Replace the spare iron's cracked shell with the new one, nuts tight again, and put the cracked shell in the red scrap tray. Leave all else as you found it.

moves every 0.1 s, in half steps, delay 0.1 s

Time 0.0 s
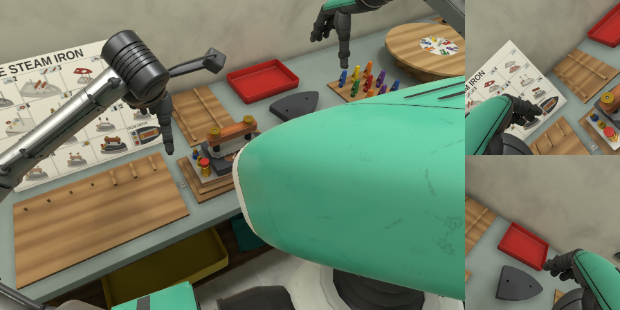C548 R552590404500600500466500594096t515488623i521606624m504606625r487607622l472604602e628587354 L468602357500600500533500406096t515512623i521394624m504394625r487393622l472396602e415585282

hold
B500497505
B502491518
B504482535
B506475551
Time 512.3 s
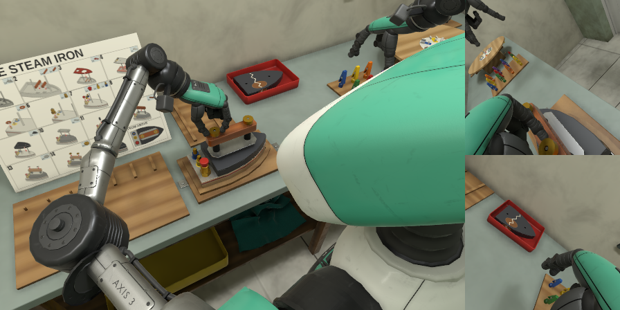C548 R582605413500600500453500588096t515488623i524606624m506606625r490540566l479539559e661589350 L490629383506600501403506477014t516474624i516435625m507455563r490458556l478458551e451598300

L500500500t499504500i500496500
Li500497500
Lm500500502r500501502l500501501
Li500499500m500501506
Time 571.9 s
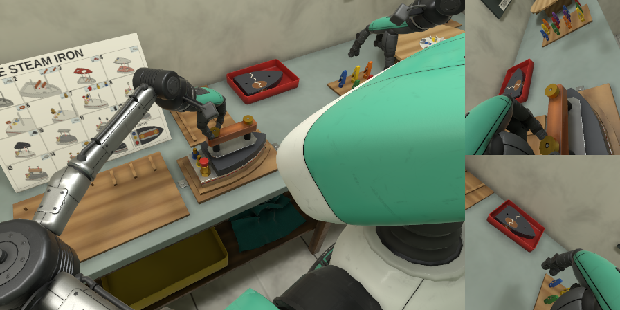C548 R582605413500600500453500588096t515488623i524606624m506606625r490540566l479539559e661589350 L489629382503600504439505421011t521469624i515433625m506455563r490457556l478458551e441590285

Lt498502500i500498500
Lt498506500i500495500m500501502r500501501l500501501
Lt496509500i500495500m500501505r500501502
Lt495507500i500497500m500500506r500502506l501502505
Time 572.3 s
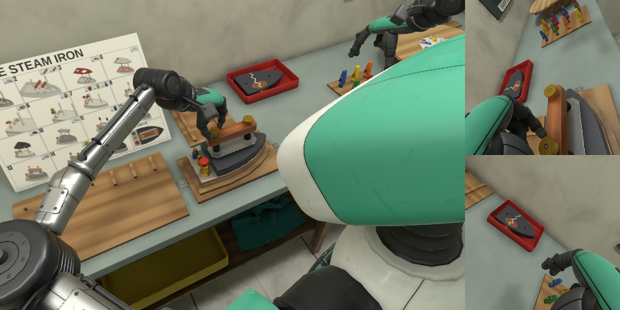C548 R582606413500600500453500588096t515488623i524606624m506606625r490540566l479539559e661589350 L489629382503600504439505421018t519475624i515428625m506456565r490458557l478459551e441590285

Lt496503500i500501500m500500506r500501504l500501504
Lt498500500m500500506r500501507l501501506
Lm500500502
Lm500500502r500501504l501501503
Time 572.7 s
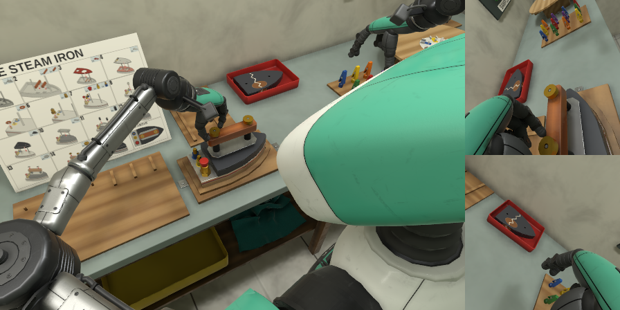C548 R582605413500600500453500588096t515488623i524606624m506606625r490540566l479539559e661589350 L489629382503600504439505421021t515478624i515429625m506456572r490459564l479460558e441590285

Lm500500502
Lm500501503l500500501
L500496500m500500502l500500501
L500474500m500500501
L499450497
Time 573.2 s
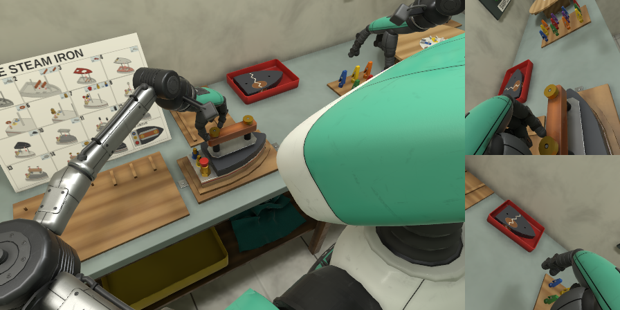C548 R582606413500600500453500588096t515488623i524606624m506606625r490540566l479539559e661589350 L489627382503600504438505421020t515478624i515429625m506456574r490460566l479461559e441590285

L486428487500492500500
L471422475500482500500e490460467
L453440458500472500500e483462445
L440468447498466499500e478478429
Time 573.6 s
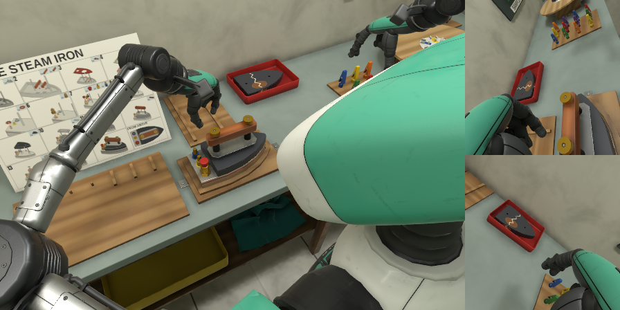C548 R582605413500600500453500588096t515488623i524606624m506606625r490540566l479539559e661589350 L482612376502600505451505413020t515478624i515429625m506456574r490460566l479461560e439583279

L433486443496462499500e479488425
L431490442497462501500
L433492443497462501500
L433490443497462501500
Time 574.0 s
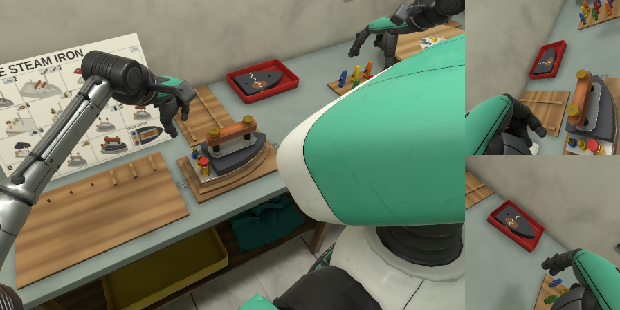C548 R582606413500600500453500588096t515488623i524606624m506606625r490540566l479539559e661589350 L470611366501600504473504404020t515478624i515429625m506456574r490460566l479461560e436581263

L433490443496462501500
L433490443496462501500
L433490443498462499500e501496435
L433492443498462499500
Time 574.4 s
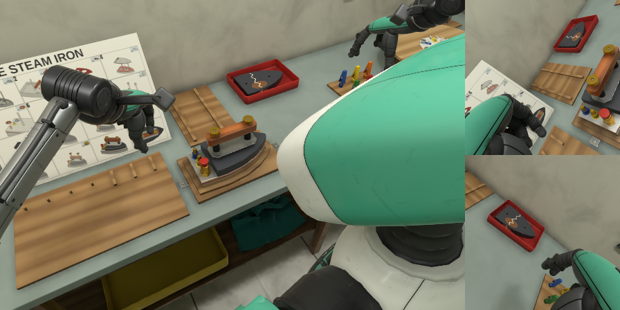C548 R582606413500600500453500588096t515488623i524606624m506606625r490540566l479539559e661589350 L454609353501600503504503400020t515478624i515429625m506456574r490460566l479461560e435582249

L433490443497462501500
L433490443497462501500
L435490444497462501500
L435492444496462501500
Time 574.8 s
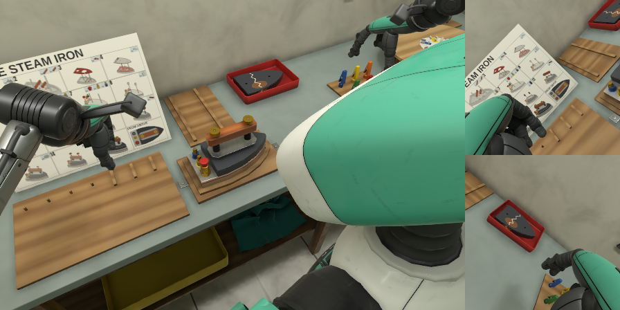C548 R582605413500600500453500588096t515488623i524606624m506606625r490540566l479539559e661589350 L440607341500600501531501405020t515478624i515429625m506456574r490460566l479461560e436583237

L439492449496466501500
L449492457497472501500
L471494475499482502500
L489498490
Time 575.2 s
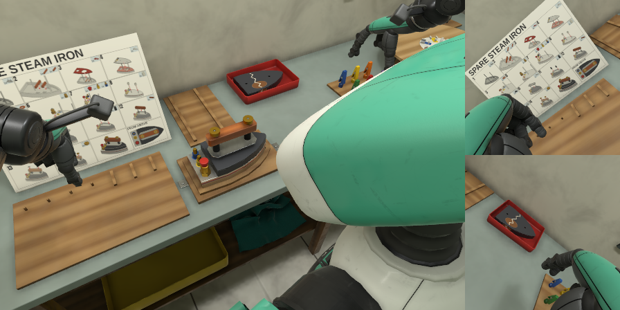C548 R582605413500600500453500588096t515488623i524606624m506606625r490540566l479539559e661589350 L431606334500600500546500411020t515478624i515429625m506456574r490460566l479461560e438585231

hold
hold
hold
hold
